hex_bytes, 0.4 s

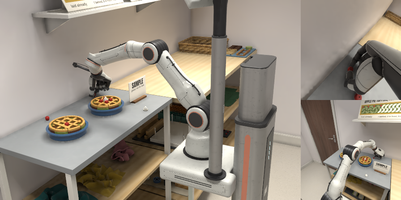R -356 700 1953, -23 97 6, 27 0 96, 5, tips 24 46 154, 26 82 156, 9 62 94, -14 58 83, -30 58 75. Base. Camera 1564, -1 35 94, 100 4 0

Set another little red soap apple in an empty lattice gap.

84073A6AF80D8017CAFFF80080080080080080080180E7D27F580D7D57F880B7E7800800800
